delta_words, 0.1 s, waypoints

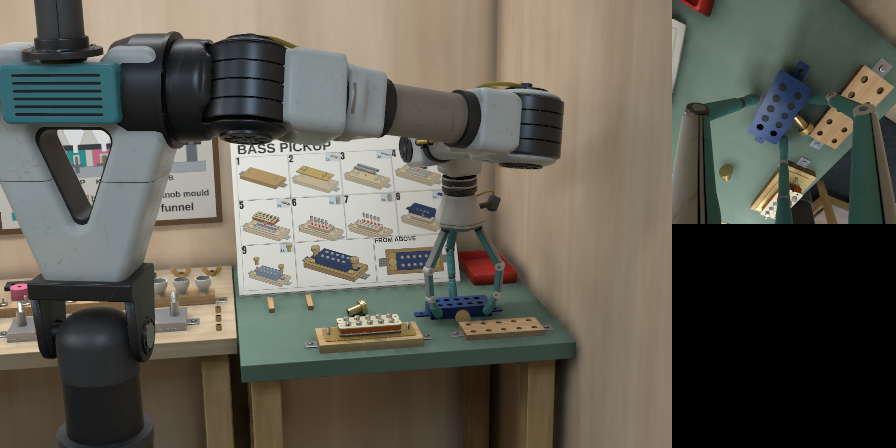R 199 635 1709, 1 100 0, 12 0 -99, 83, tips 0 -49 200, 41 24 200, -42 24 200. Base. Camera 653, -1 27 96, 100 3 0

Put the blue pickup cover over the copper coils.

R right 0 tipnear 1 tipleft 1 close 13t500508500i490494500m511494500 B500500500
